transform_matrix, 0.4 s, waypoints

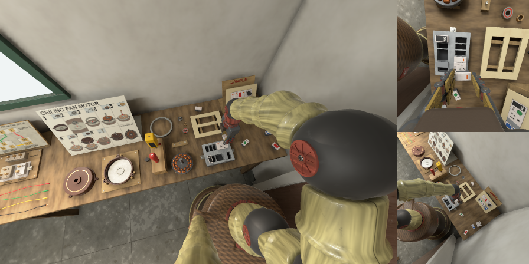R 394 191 132, 1 -1 -100, 77 64 0, 43. Camera 31 215 912, 39 15 -91, 35 -94 0
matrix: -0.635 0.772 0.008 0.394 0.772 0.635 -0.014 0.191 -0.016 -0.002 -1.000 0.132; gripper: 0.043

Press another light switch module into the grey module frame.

matrix: -0.562 0.827 0.004 0.343 0.827 0.562 -0.003 0.246 -0.005 0.002 -1.000 0.109; gripper: 0.034
